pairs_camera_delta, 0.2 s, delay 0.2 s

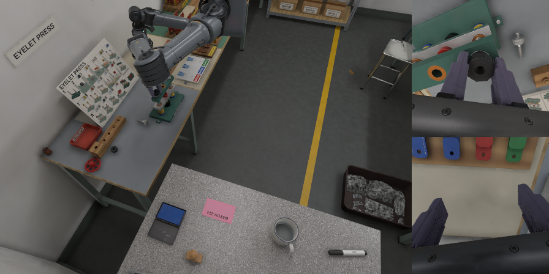R -389 -571 1595, 3 56 83, -12 82 -55, 94. L -254 -228 1290, 3 56 83, -79 52 -32, 33. Base. Camera 1919, -4 -56 -83

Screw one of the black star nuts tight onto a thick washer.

R: position x=+0 y=+0 z=+0 | L: position x=+1 y=+0 z=+0 rotation rx=+1.4 ry=+25.6 rz=+38.4 grip=-10 | base forward=+0 left=+0 turn_left=+0.0
